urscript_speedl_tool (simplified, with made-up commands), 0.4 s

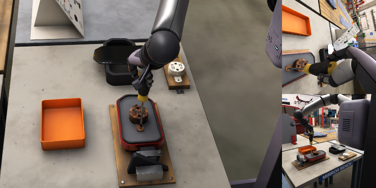R 47 738 880, 22 96 17, -63 1 77, 26, tips 11 18 104, 20 56 105, 5 57 104, -8 36 46. Base. Camera 969, 4 67 74, 100 -6 0

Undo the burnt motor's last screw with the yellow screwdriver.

speedl(in_tool([0.004, -0.006, -0.001, -0.63, -0.01, -2.15]), a=5)
rq_move(221)
set_thumb([0.005, 0.000, 0.002])
set_index([0.000, 0.000, 0.000])
set_middle([0.000, 0.000, 0.000])
set_ring([0.000, 0.000, 0.000])
set_base([0.000, 0.000, 0.000])
